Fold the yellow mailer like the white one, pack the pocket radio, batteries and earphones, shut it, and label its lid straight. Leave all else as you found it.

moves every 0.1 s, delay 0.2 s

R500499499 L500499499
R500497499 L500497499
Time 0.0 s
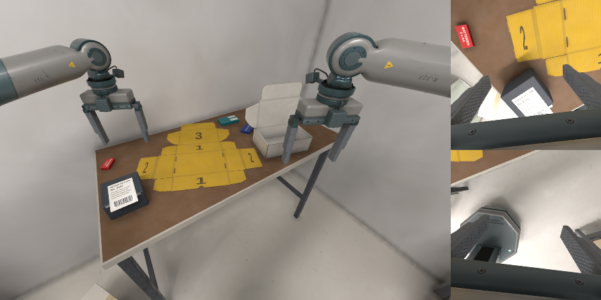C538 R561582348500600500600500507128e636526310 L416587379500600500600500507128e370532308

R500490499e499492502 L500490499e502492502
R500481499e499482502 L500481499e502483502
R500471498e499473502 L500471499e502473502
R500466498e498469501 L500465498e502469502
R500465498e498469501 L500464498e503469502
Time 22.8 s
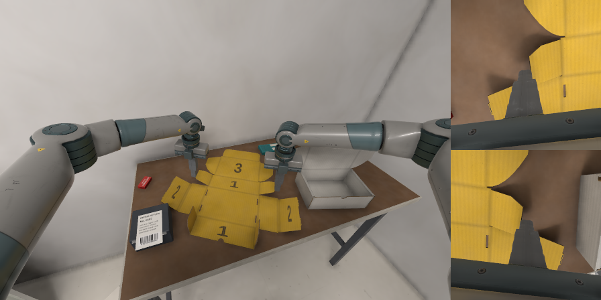C538 R557646372504600499597496478000e622556327 L466646393496600501597504478000e409562333

R500508499 L498508499
R495503499 L504503497
R493496500501500503500 L506496497500500497500
R493490500501500506500 L506490497499500494500
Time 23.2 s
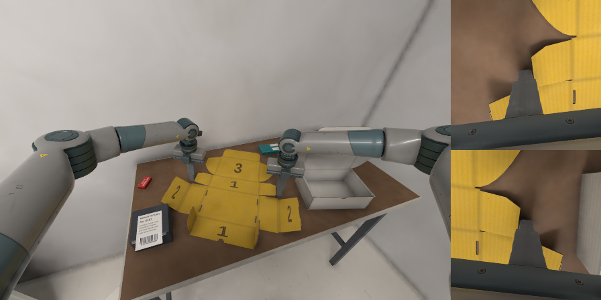C538 R558651372503600499597497478000e623558326 L464651393497600500597503477000e408564333

R492484501502500510500 L506485498498500490500
R491481501503500513500 L508482497497500486500
R488480502504500516500 L511481497497500484500
R486481502505500518500 L513481496496500482500
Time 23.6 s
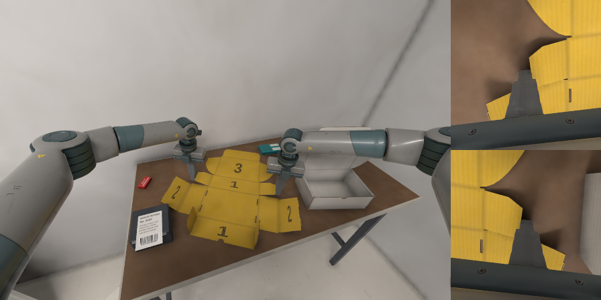C538 R557649372497600500597503477000e626558323 L466649393503600499597497477000e406564332

R483482502505500520500 L516482495496500480500
R481483503505500521500 L518483494495500479500
R478484504505500521500 L520484494496500479500
R476485505504500519500 L523485494496500481500
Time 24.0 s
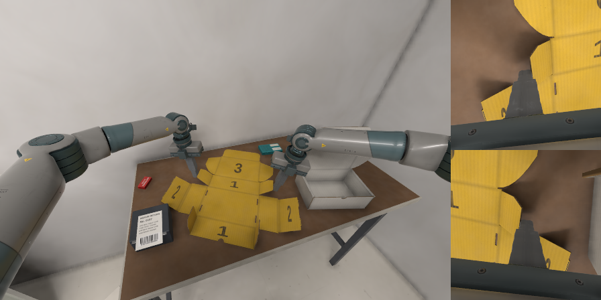C538 R552643373477597506595524478000e634560317 L470643392523597495595476478000e400567329

R473488505503500514500e500507499 L525488493497500486500
R470490506e491502509 L529491492
R467495506e481500518 L531496492e515501506
R466500506 L532501492
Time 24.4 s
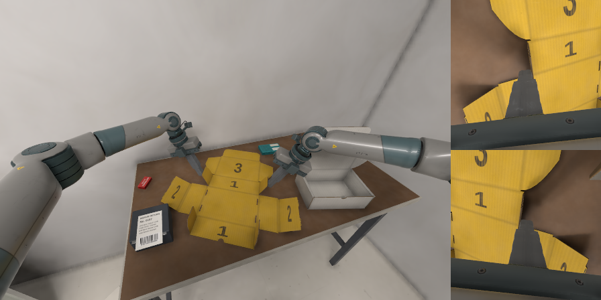C538 R544639375458590510588543480000e636562315 L479639390542590490588457480000e399571328

R467506506 L531506492
R469512505 L531512492
R472518504 L527518492
R475523504 L524522493
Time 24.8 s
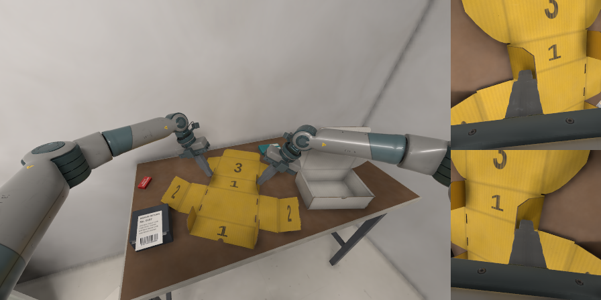C538 R533640378457590510588544480000e629563321 L489640388542590490588456480000e404571330

R481525503 L518525494
R486525502 L513525496
R492519501 L507519497
R497508499 L502508498
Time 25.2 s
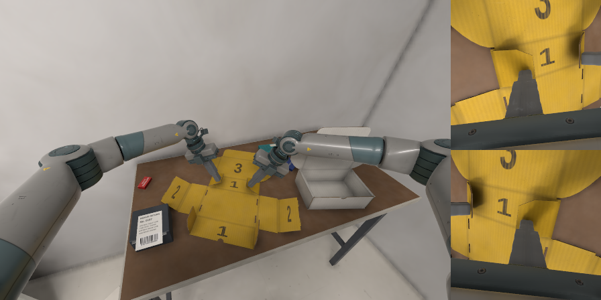C538 R526648379457590510588544480000e623567325 L496648386542590490588456480000e409576331

R505489498 L493489500
R513474496 L485474502
R526465494e523481485 L472466505
R535466490e528480480 L463466506
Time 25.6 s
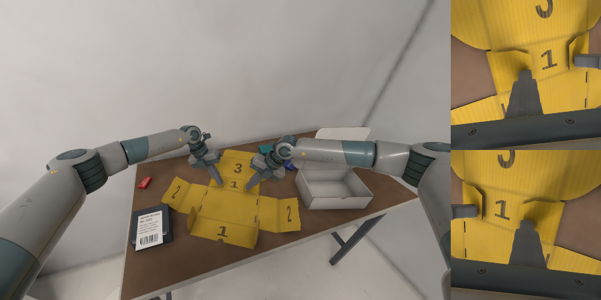C538 R526649379457590510588544480000e624567325 L496649386543590490588456480000e408576331

R543478488 L456478507
R543489488 L455489507
R532493492499500496500 L462494498501500504500
R517492496498500491500 L473493484502500508500
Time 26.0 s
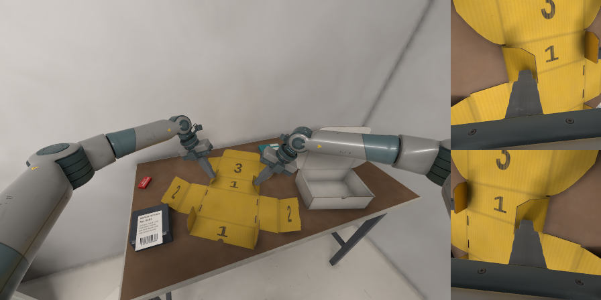C538 R538639377457590510588544480000e634562317 L485639389543590490588456480000e400571329

R504486499496500485500 L479489466503500514500e478473493
R499482501495500481500 L481487452504500517500e477470492
R497479501493499480500 L483487441504500517500e477470491
R497480502491499481500 L486489435503500515500e477476489
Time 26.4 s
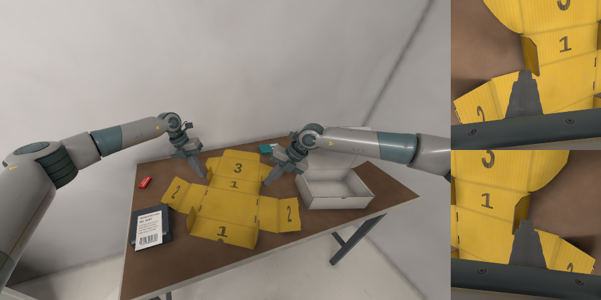C538 R544636375469595507592532479000e631557319 L475636381532595493592468479000e392564326

R496486502486498487500 L489491431502500512500e479480489
R495492502481498493500 L492492430501500509500
R495497502478498498500 L493493430501500508500
R494498501477498501500 L493494430500500508500
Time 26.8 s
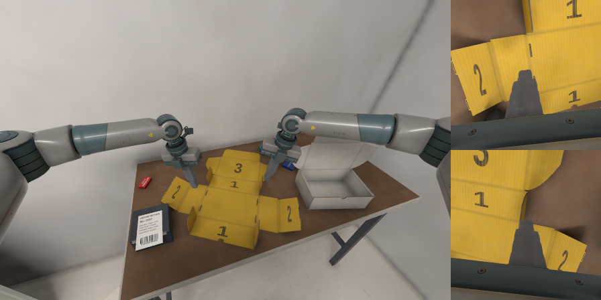C538 R543631377485599493596513477000e620552329 L471633361517598497596483478000e385557322

R494498501477498502500 L493493430500500508500
R494498501477498502500 L494494431501500508500
R494498501477497502500 L494499434504500507500e499493499
R494497502478498502500 L496508441507500506500e503500502
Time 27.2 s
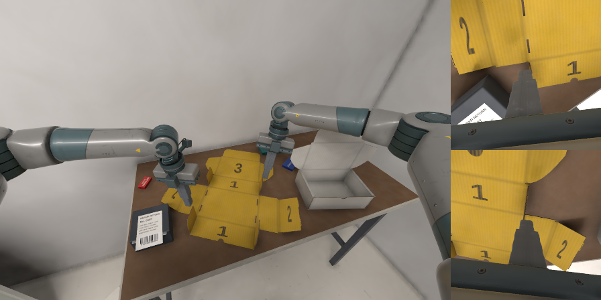C538 R542631377484594470597509477000e608555335 L469632341510600499597490478000e381553320

R495498501481498502500e453515517 L498522460512500503500e505512503
R496498501486499501500 L501534480516500500500
R498498500491499501500 L503535495516500498500
L504529500514500498500
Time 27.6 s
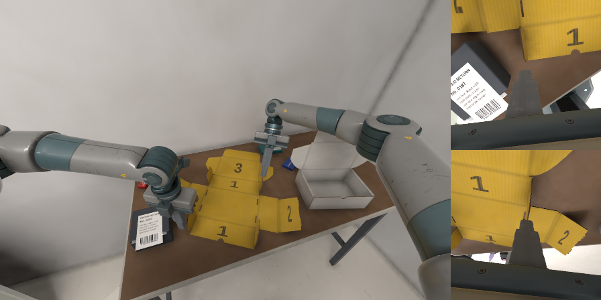C538 R540629378482583447597506477000e594559341 L467636324503599511598499478000e382555320

R500499498 L503518500509500499500
hold
hold
hold
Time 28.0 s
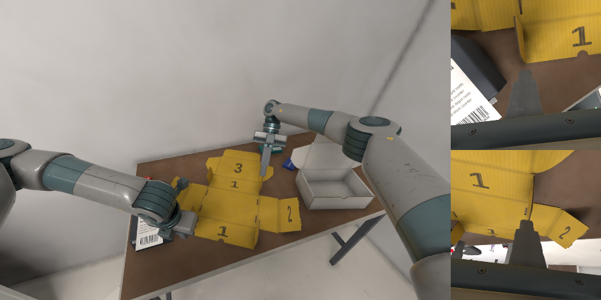C538 R540630378482580443597505477000e591560342 L468644324505597523597500478000e383563321

hold
R500499499501500500540 L500499502
R500500499 L501498505
R500508499 L501498506
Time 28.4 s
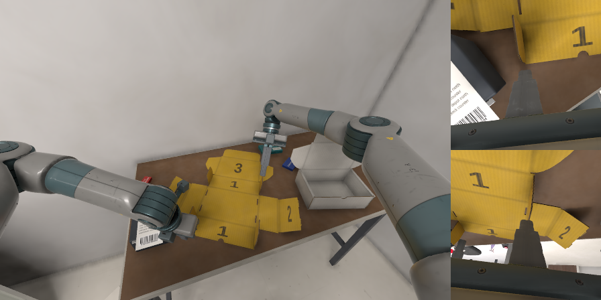C538 R540630378482581444597505477024e591560342 L468645325505597523597500478000e383564321

R500518498
R500528498
R500533498
R500532498
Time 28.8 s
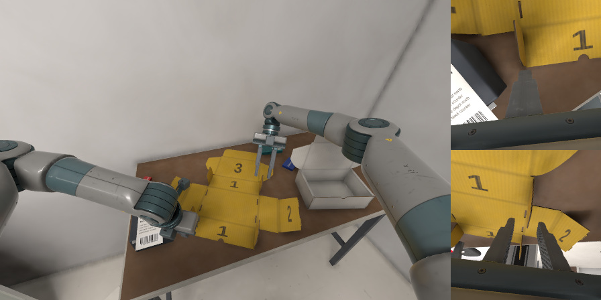C538 R540636378482581444597506477040e591563342 L469644326505597523597500478000e383563321

R499528498
R500519498
R500510499
hold
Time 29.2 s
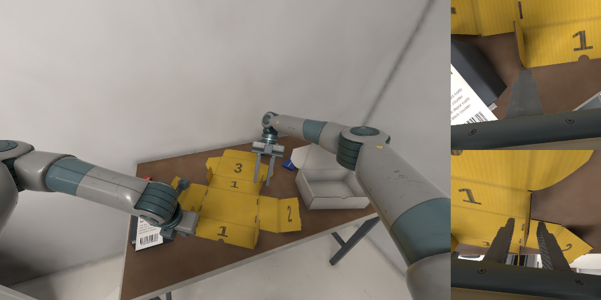C538 R539644378482581444597506477040e589569342 L469644326505597523597500478000e383563321

hold
hold
R500499498500500500460
hold
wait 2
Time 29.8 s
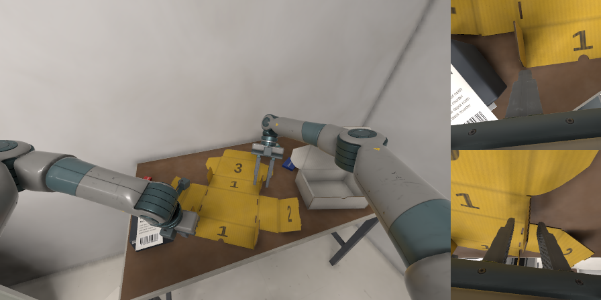C538 R540645378482581444597506477040e589569342 L469644326505597523597500478000e383563321

hold
hold
hold
hold
